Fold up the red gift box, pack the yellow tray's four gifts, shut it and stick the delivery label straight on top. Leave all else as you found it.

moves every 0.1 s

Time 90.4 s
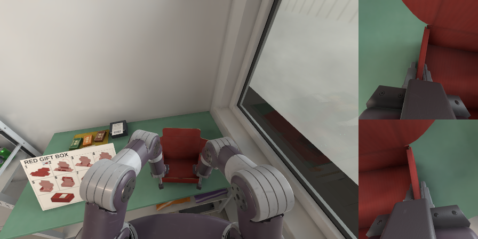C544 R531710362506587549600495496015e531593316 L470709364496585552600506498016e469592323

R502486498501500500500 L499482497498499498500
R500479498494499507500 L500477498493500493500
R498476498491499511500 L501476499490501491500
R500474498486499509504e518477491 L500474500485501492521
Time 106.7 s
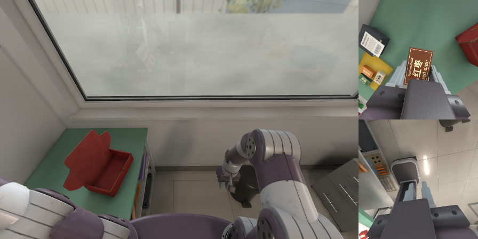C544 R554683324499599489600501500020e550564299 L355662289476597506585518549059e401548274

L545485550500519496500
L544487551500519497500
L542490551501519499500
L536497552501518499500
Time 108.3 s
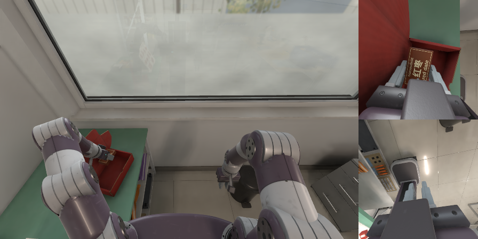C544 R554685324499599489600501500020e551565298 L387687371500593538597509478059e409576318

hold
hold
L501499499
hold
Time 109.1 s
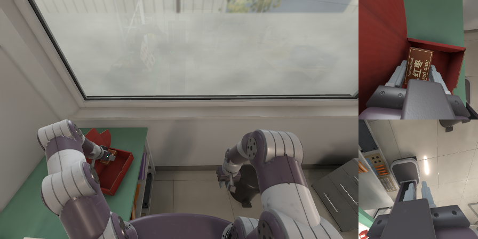C544 R554682324499599489600501500020e550564298 L388691371497592539596513477059e410579319

L502521498501501504500
L501518498501501504500
L501516498
L500514499500500502500
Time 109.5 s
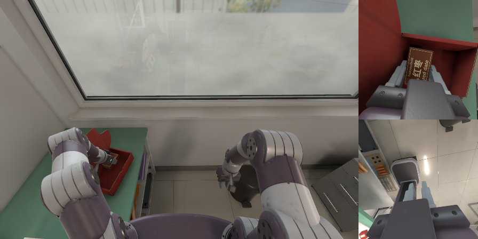C544 R554682324499599489600501500020e550564298 L388700371494591540595517476059e411587318

L500513499500500502500
L500512499
L500511499501500502500
L500511499
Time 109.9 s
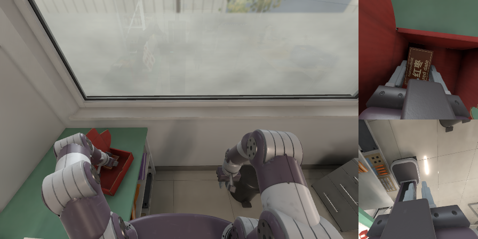C544 R554682324499599489600501500020e550564298 L388705371492591541595520476059e412593318

L500508499
hold
L501500499500500500510
L501499499500500501506
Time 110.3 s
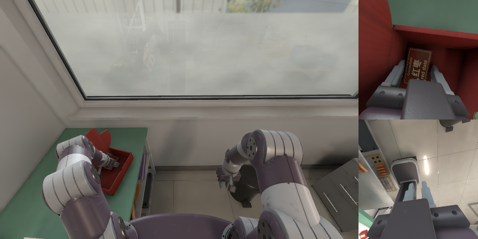C544 R554682324499599489600501500020e550564298 L388707371491591541595520476069e412596318

hold
hold
hold
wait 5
L501479498500500498500
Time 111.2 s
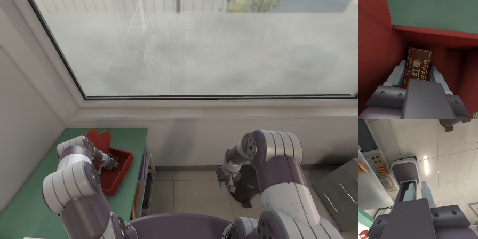C544 R554682324499599489600501500020e550564298 L388707371491591541595520476065e413596318

L503460495499499495500
L509448486496498490500
L513446473493497486500
L507449460490491491500
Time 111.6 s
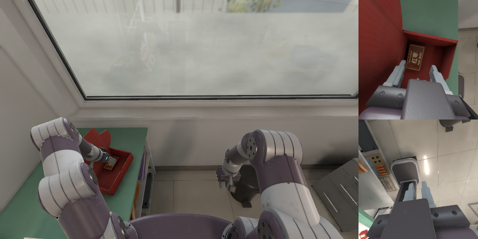C544 R554683324499599489600501500020e550564298 L390688366501593536597508478065e410574316

L498454452488485500500
L494458451489482505500
L493460452490482506500
L491463451494482505500
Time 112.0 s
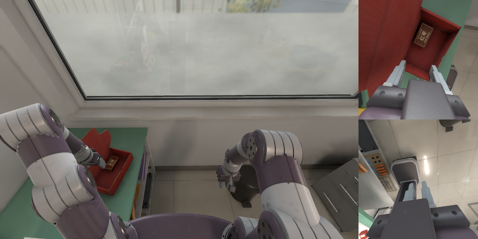C544 R554682324499599489600501500020e550564298 L388667343489597520599511504065e415554306

L488465449498482503500
L483469448500482502500
L478475447500481501500
L472483448500481501500
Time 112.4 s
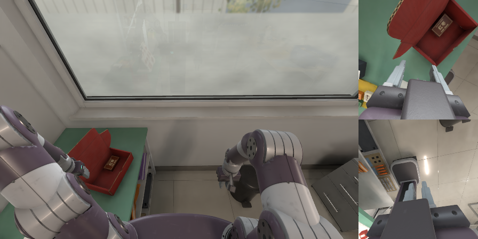C544 R554682324499599489600501500020e550564298 L380656322481597517594513530065e418542290

L466491448500481501500
L462496448500480501500
L459498447500480502503
L458499447499480501500
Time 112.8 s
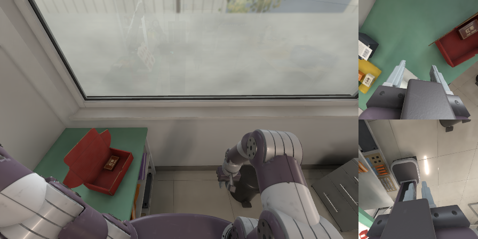C544 R554682324499599489600501500020e550564298 L363654301476596512582514556068e413541279

L459500447499480500500
L459500447499480500500
L459501447500480500500
L459501447500480500500
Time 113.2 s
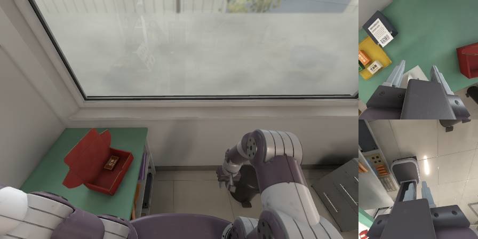C544 R554682324499599489600501500020e550564298 L346655279475597506563512577068e404545270

L459500447500481500500
L460502447500481501500
L462505448500481501500
L464511449501481501500
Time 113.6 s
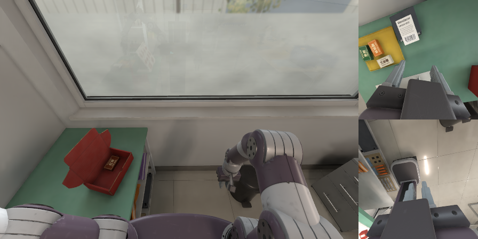C544 R554682324499599489600501500020e550564299 L329656258475597500540510591068e395553260

R501499500 L467517450501481501503
R502499500 L470525450502482501500
R502499501 L472532451503483502500
L474536452505484502500
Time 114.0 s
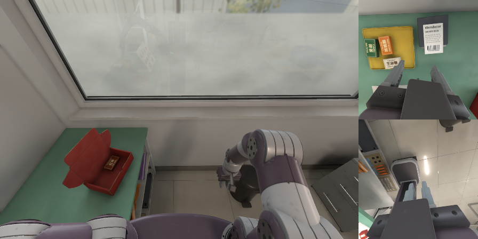C543 R555682325499599489600501500020e551564299 L316668237475597498515506599071e384567250

R502499500499500501500 L475537452505484502500
R502499500 L476536453504484501500
L477532457502485501500
L484522470501490501500
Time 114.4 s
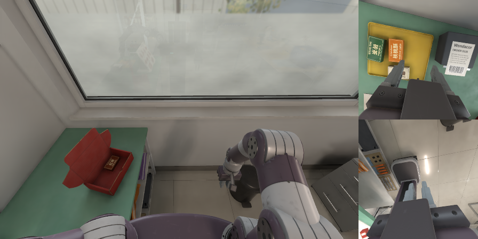C543 R555682325498599488600502500020e551564299 L306681220475597499496500600071e377590238

R502500501 L493511485500494502500
L498503495
hold
hold
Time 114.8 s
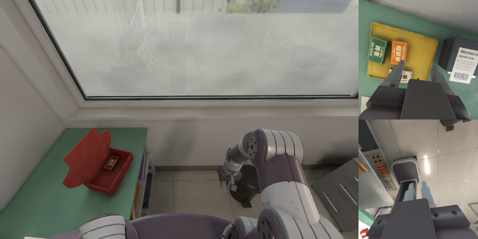C543 R555682325498599488600502500020e551564299 L304685216474597498490500600071e376596236

hold
hold
hold
hold
R502500501 L501498501
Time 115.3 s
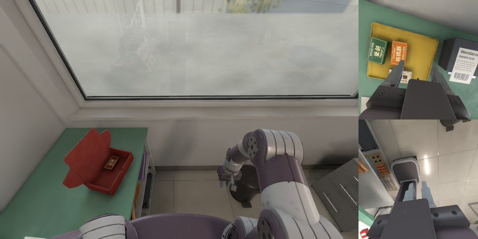C543 R555682325498599488600502500020e551564299 L304685216474597498490500600071e376596236

hold
L501499501
hold
hold
B497500500
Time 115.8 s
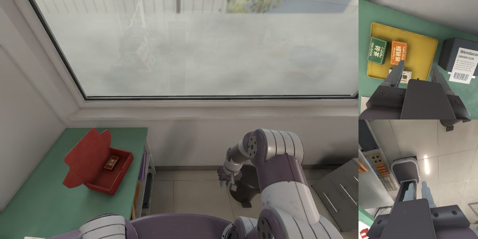C543 R555682325498599488600502500020e551564299 L304685216474597498490500600071e376596236

B486502502
B473503504
B464504505
B467504505
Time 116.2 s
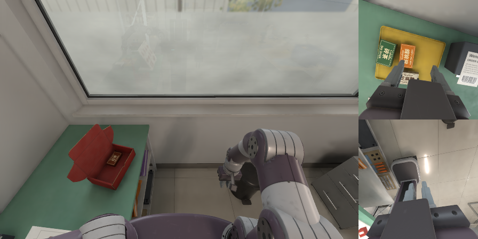C544 R555682324498599488600502500020e551564297 L304685215474597497490500600071e376596235

B479502503
hold
hold
hold
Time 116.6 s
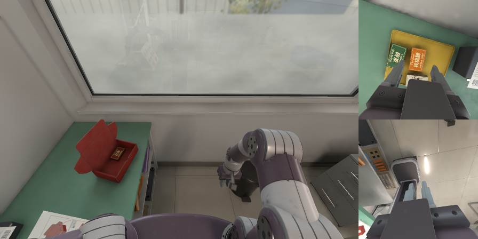C543 R556682326498599488600502500020e551564300 L304684217474597498490500600071e376595238

hold
hold
hold
hold
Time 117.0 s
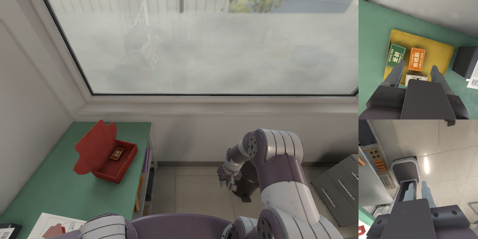C543 R555682325498599488600502500020e551564300 L304685217474597498490500600071e377596237

hold
hold
L501502501
L499517500
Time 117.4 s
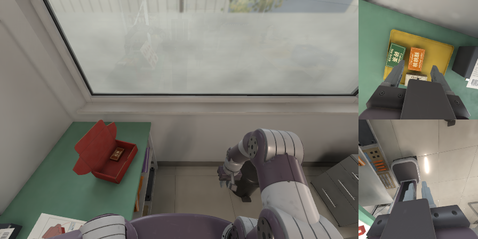C544 R555682325498599488600502500020e551564299 L304685216474597497490500600071e376596236

L498533500
L498539501
L499537501
L500532501
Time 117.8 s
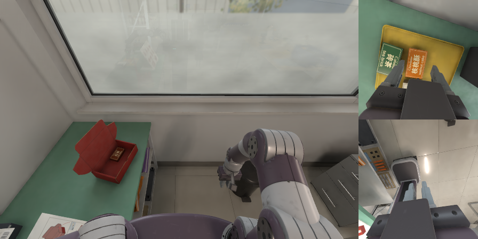C543 R555682325498599488600502500020e552564299 L303700217475597498490500600071e375611236

L501527500
L501516499
L501505498
L501499498
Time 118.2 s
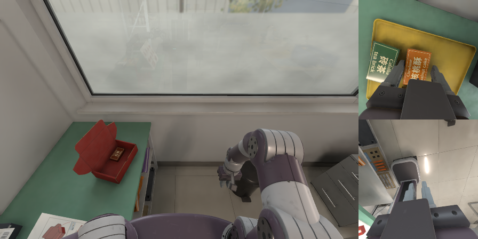C543 R555682325498599488600502500020e551564299 L303708216474597498490500600071e376620236

hold
hold
L501498500500500500493
hold
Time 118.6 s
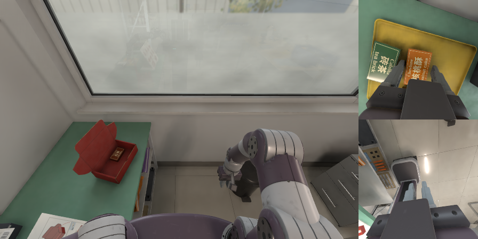C543 R555682325498599488600502500020e551564299 L303708216474597498490500600064e376620236

L501499501500500500493
hold
L501499500500500500493
hold
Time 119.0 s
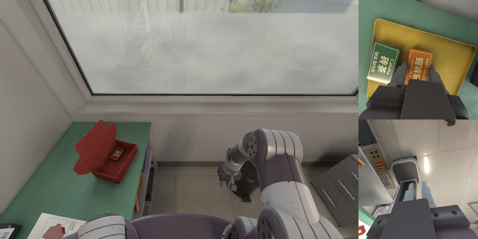C543 R555682325498599488600502500020e551564299 L303708216474597498490500600054e376620236

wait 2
L501499501500500500493
L501495501500500500504
L501479501
L502462503500501500500
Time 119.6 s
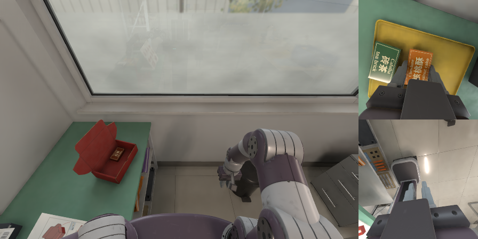C543 R556682325498599488600502500020e552564299 L303705216474597498490500600054e376616236

L511456516499506499500
L521459530498512499500
L528461541497517498500
L532462547495519496500
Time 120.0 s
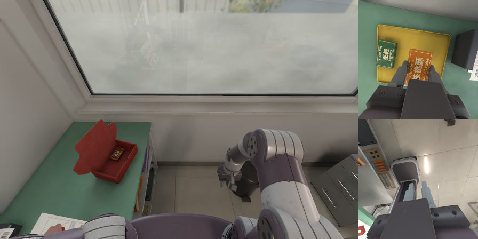C543 R555682325498599488600502500020e551564299 L310688227474597498506503600054e377589241

L533464550494519496500
L534464550495519496500
L534465550496520496500
L534466550497521496500
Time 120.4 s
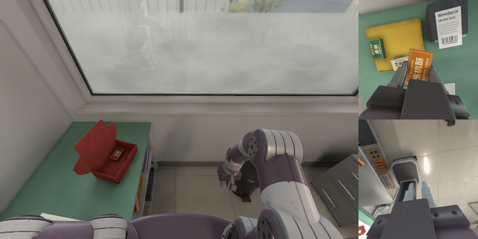C544 R555682325498599488600502500020e551564299 L324673247477597497534511594054e384567254

L534466550498521497500
L534466549499521497500
L534466549499521497500
L534466549499521497500
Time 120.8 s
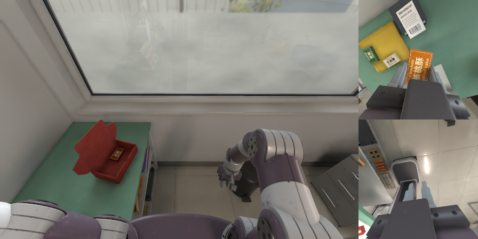C544 R555682325498599488600502500020e551564299 L338659268480598500561512579054e396553265

L534467549499521498500
L534467549500521498500
L533467549500521498500
L534466549499522498500
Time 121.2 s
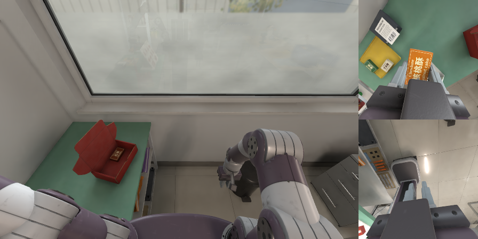C544 R555682325498599488600502500020e551564299 L350648287482598503579512560054e410542273

L534467549499522498500
L534468549500521498500
L534469548500520498500
L534474548500520498500
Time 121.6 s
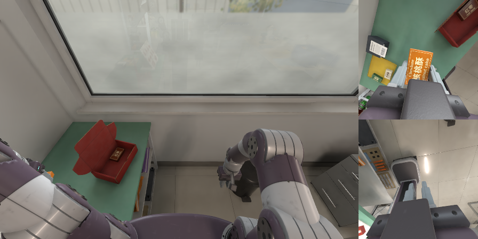C544 R555682325498599488600502500020e551564299 L364634307485599506594512532054e423537278

L532486547501518499500
L530501547502515499500
L527518546502512500500
L525531545502509500500
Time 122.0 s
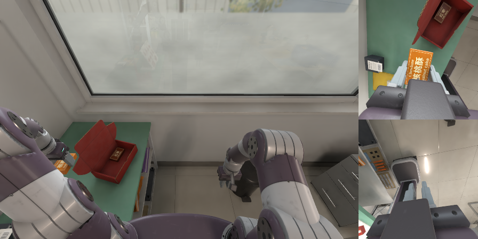C544 R555682325498599488600502500020e551564299 L378633330488599510599511507054e426537285

L525537545503508500500
L525540545503508499500
L525541544502507500500
L524541544503507499500
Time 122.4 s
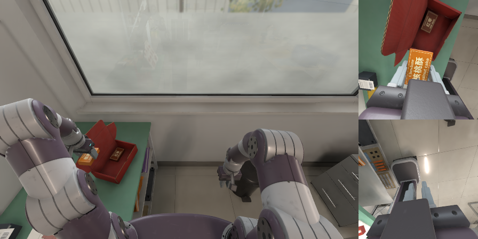C544 R555682325498599488600502500020e551564298 L388650349490599513599511496054e423546300

L525542544504508497500
L524543544506508494500
L524544544506509491500
L524545543506509490500
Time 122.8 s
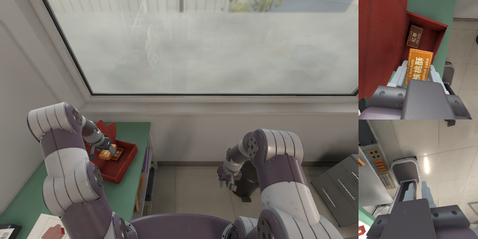C544 R555682325498599488600502500020e551564298 L398669368500598518599503485054e420561316

L523543542506508492500
L520537538505507494500
L515523525503505497500
L508510511502502499500
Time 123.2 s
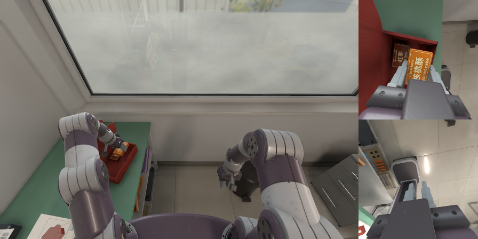C544 R555682324498599488600502500020e551564298 L406684382511597522597495475054e420578327

L503502503
hold
hold
hold
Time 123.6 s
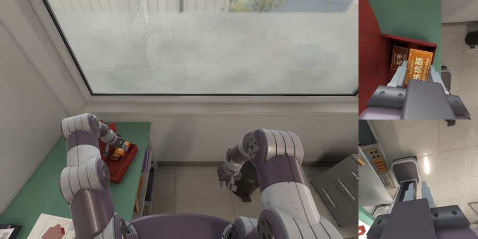C544 R555682325498599488600502500020e551564298 L407685385511597524597495474054e420579328

hold
hold
L501499498
L501499497
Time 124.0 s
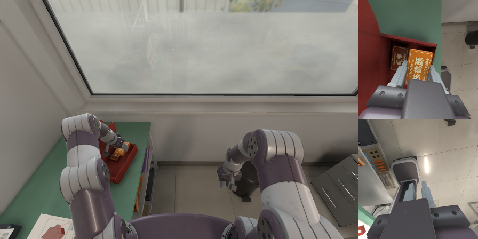C544 R555682325498599488600502500020e551564298 L407685384511597523597495474054e420579328

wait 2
L500498499
hold
L500509499
L500528499
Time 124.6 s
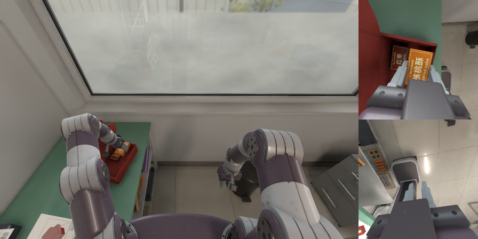C544 R555682325498599488600502500020e551564298 L407687384511597523597495474054e419581328

L501539498
L502537498
L503532498
L503527498
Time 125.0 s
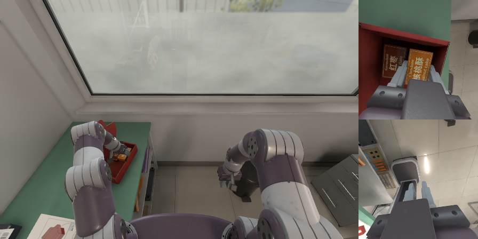C544 R555682325498599488600502500020e551564298 L407701384512597523596495474054e418593331

L502519498
L501509498
L500501499500500500510
L500499498500500500505
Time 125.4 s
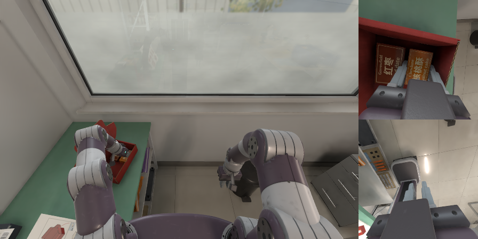C544 R555682325498599488600502500020e551564298 L408708384511597524597495474055e418598332

hold
hold
hold
hold
L500480499
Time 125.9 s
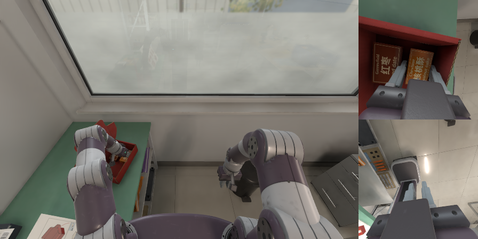C544 R555682325498599488600502500020e551564298 L408708384511596524597495474059e418598332

L499461497
L500449488
L500448476499500501503
L491453465496498505500
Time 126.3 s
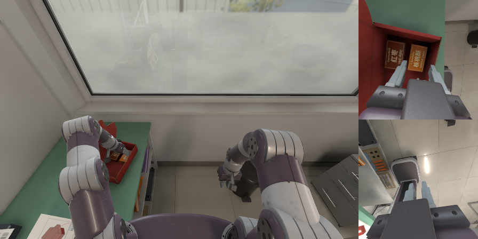C544 R555682324498599488600502500020e551564298 L407690379510597524597496475059e419579326

L480460458494496508500
L474465454492496510500
L472467452491496509500
L471469452492496506500
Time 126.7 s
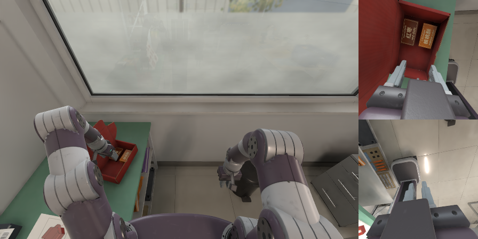C544 R555682325498599488600502500020e551564298 L397674360497599515598506480062e419562315

L470471451494496503500
L470472450494496501500
L470472450495497500500
L471473451496497499500
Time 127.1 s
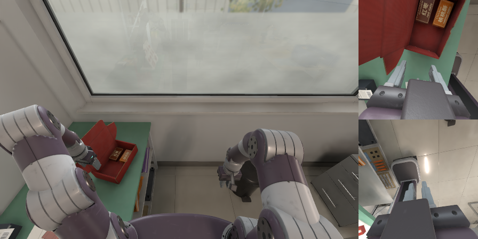C544 R555682325498599488600502500020e551564298 L384662340494599508599507485062e416552302

L471473451496497498503
L470473451496497498500
L470473451496497499500
L471474451497497499500
